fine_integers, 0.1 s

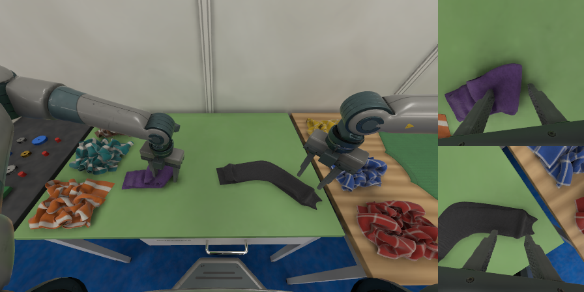R 406 -299 908, 0 0 -100, -70 -72 0, 56. L 468 209 821, 4 19 -98, -16 -97 -19, 70. Base. Head 0 48. Camera 133 -1 1371, 67 0 -75, 0 -100 0
40574,-29874,90761,-29087,11840,20,5607,46778,20883,82075,-29368,2462,-283,6953,0,0,0,12,8378

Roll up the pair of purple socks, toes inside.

40612,-29878,90748,-29091,11842,23,5607,46815,21269,81845,-29181,2511,-326,6401,0,0,-2,14,8377
